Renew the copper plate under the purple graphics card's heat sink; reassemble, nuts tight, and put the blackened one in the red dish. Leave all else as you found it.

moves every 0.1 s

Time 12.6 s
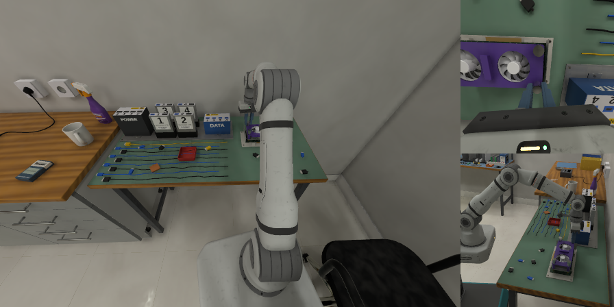C547 R522628429500600500403500475017e525542340

R500499500500445500500
R500499500501445500500
R500499500501445500500
R500499500500445500500
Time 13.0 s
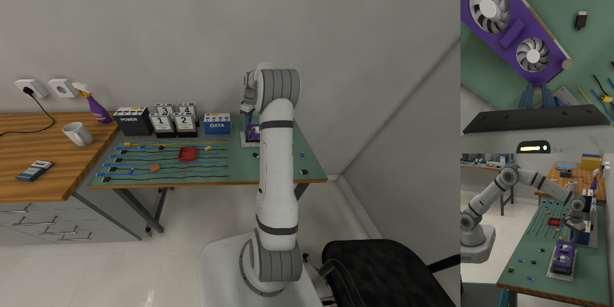C547 R522628429499600501449500414017e525542340

R500499500500445499500
R500499500501445499500
R500499500501445500500
R500499500500445500500
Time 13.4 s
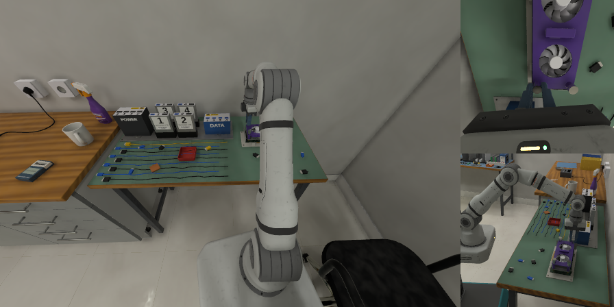C547 R522628429500600500525501403017e525542340

R500499500500445500500
R500499500501445500500
R500499500501446500500
R500499500500451500500
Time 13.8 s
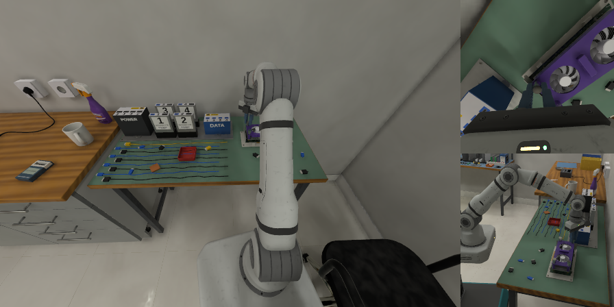C547 R522628429500600501586501448017e525542340

R500499500500459500500
R500499500500475500500
hold
hold
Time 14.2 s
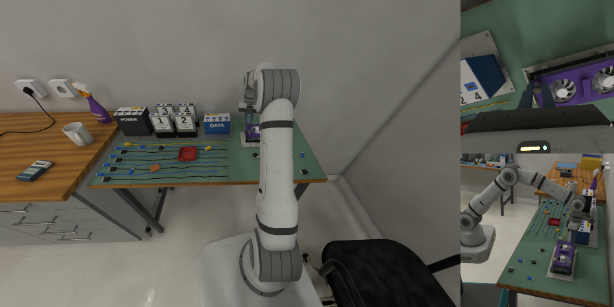C547 R522628429499600500599501485017e525542340

hold
R500499500501501500510
R500499500501505500509
R500499500500518500500
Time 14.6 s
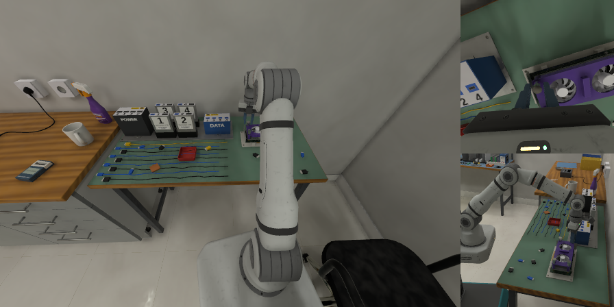C547 R522627429499600501598501480026e525541340

R500500500499532500500
R500501500500544500500
R500500499500551500500
R500499499500554500500
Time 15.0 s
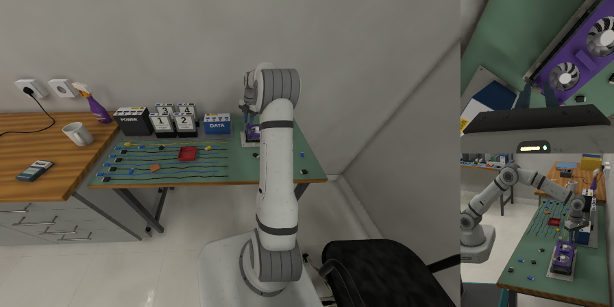C547 R522627429500600501566501425026e525542340

R500500500500554500500
R500500500500555500500
R500500500500555501500
R500500500500555501500
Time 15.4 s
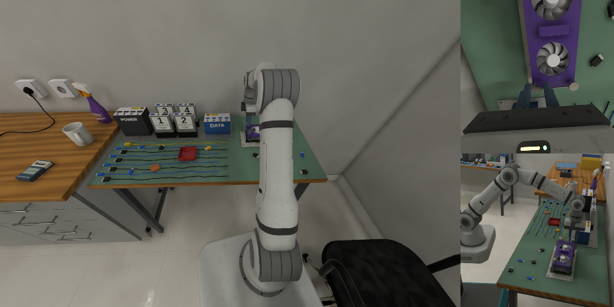C547 R522627429499600501495501400026e525542340

R500500500500555500500
R500500499500555500500
R500499499500555500500
R500499500500555501500
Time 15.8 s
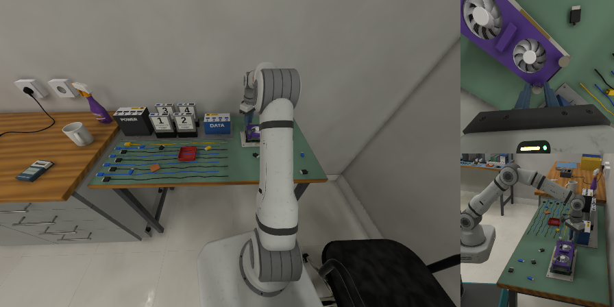C547 R522627429500600501426501433026e525541340

R500500500500555501500
R500500500500555500500
R500500500499555500500
R500500500500555501500
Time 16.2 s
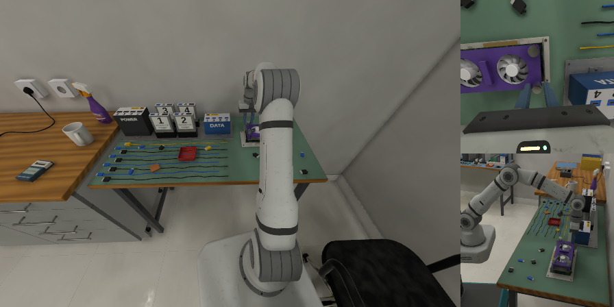C547 R522627429500600500400500505026e525542340

R500500500500555501500
R500499499500555500500
R500499500500555500500
R500500500500555500500
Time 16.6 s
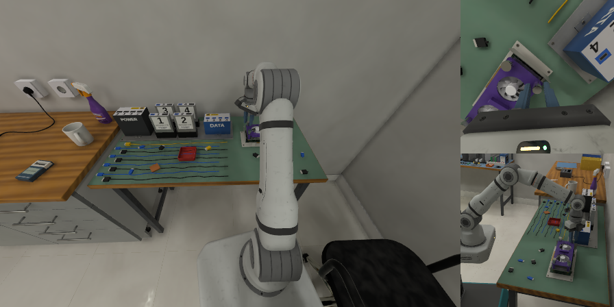C547 R522627429500600501433499574026e525542340

R500500500500555500500
R500500500500554501500
R500500500500554501500
R501499499500555500500
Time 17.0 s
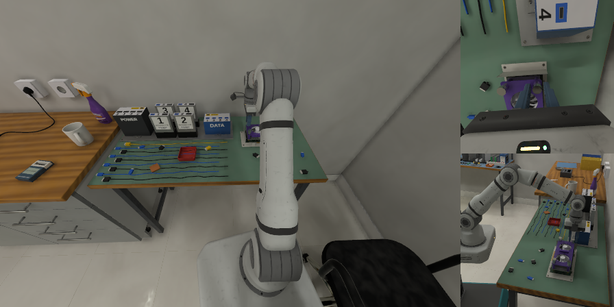C547 R522627429499600501504499600026e525542340

R500500500500554500500
R500500500500549500500
R500500500500541500500
R500499500500525500500
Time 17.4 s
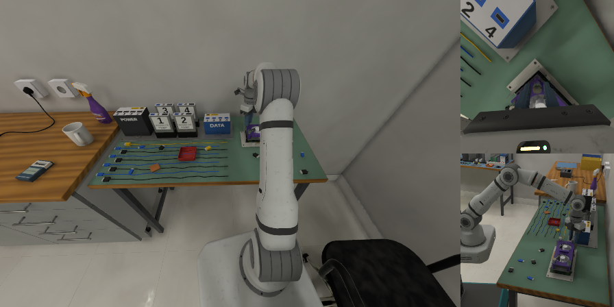C547 R522628429500600501563500577026e525542340

hold
hold
hold
R500500499500499500474
R500500499500495500500
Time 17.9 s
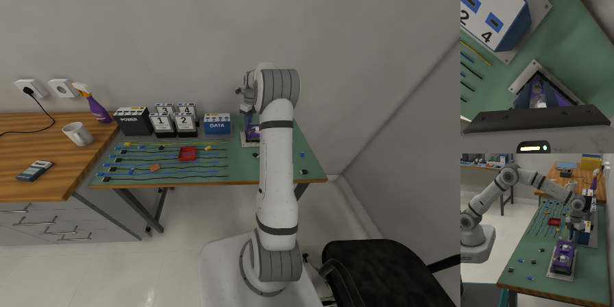C547 R522627429500600501566500575023e525542340

R500500500500483500500
R500500500500468500500
R500500500500456500500
R500500500500449500500
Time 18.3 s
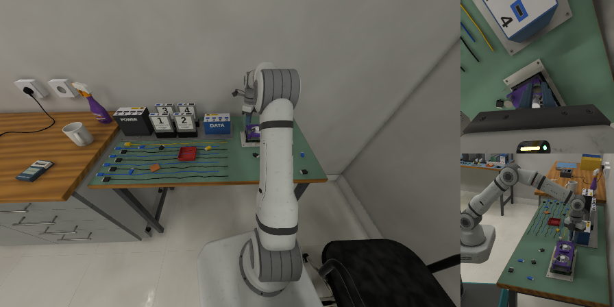C547 R522627429500600501531500595017e525542340

R500500500500446500500
R500500500500445500500
R500500500500445500500
R500500500500445500500
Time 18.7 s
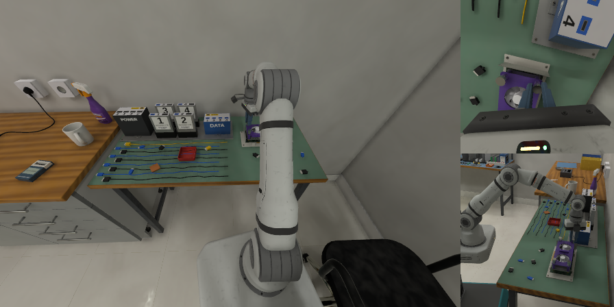C547 R522627429500600500456499590017e525542340

R500500500501445500500
R500500499501445500500
R500500499500445500500
R500500499500445499500
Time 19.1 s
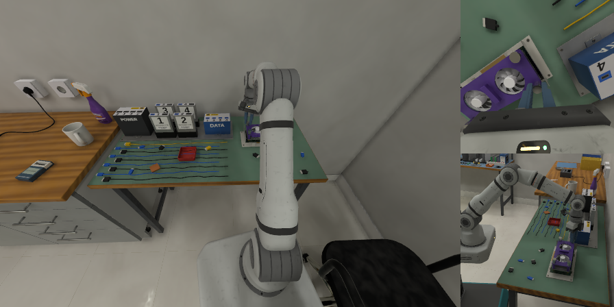C547 R522627429499600501405499532017e525542340

R500500499500445499500
R500500499500445499500
R500500499500445500500
R500500499500445499500
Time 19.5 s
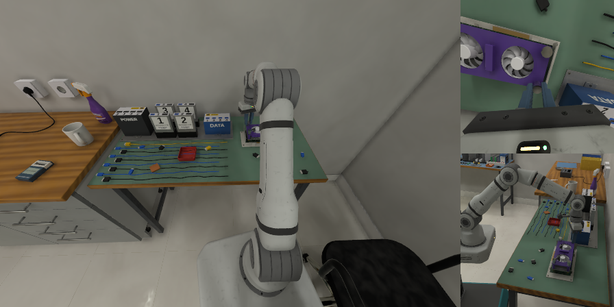C547 R522627429499600501410500456017e525541340

R500500499500445499500
R500500499500445499500
R500500499500445499500
R500500499500445499500
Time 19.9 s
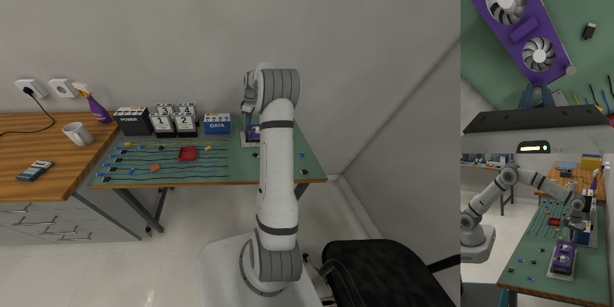C547 R522627429499600501467501406017e525542340

R500500500500445499500
R500500500500445499500
R500500500500445500500
R500500500500445500500
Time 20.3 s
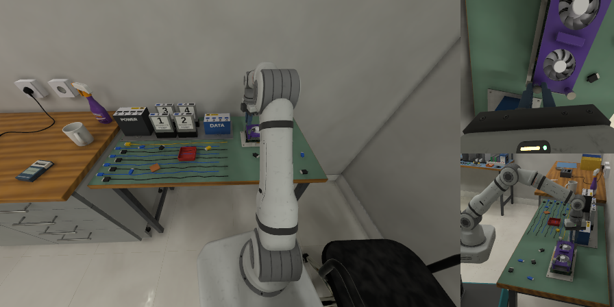C547 R522627429500600501543501410017e525542340

R500500500500445500500
R500500500500446500500
R500500500500451500500
R500500500500459500500
